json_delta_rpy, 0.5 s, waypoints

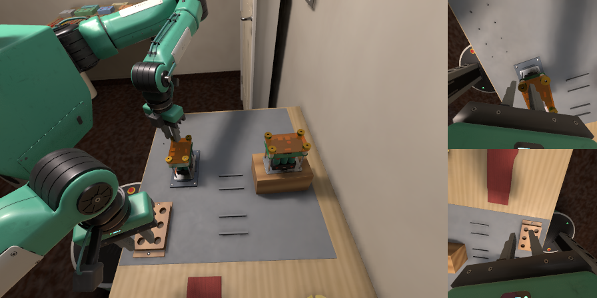R 487 -199 174, 1 0 -100, -83 -56 -1, 28. L 400 132 118, 1 1 -100, 97 -25 0, 27. Base. Camera 707 -286 592, -21 63 -75, 97 24 -7

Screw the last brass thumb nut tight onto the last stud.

{"right": {"position": {"x": 0.1, "y": -0.2, "z": -0.1}}, "left": {"position": {"x": 0.1, "y": -0.6, "z": -0.2}, "rotation": {"roll": 0.0, "pitch": 0.1, "yaw": 0.0}, "grip": 0.00}, "base": {"forward": 0.0, "left": 0.1, "turn_left": 0.0}}
